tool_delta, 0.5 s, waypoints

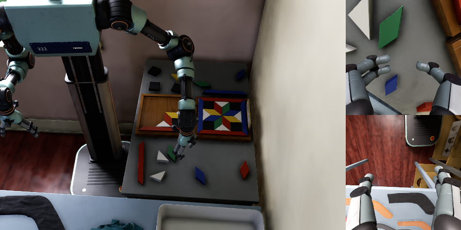R -684 1232 969, 0 100 0, 100 0 3, 126, tips 0 -75 146, 12 74 147, -12 74 147. L 46 1356 955, -1 100 0, 68 0 73, 48, tips 0 33 130, 12 -32 130, -12 -32 130. Base. Camera 1402, -1 75 66, 100 1 0

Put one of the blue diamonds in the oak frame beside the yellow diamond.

R499500500 L387466510499500545501t500501500i500500500m500500500 B500500500
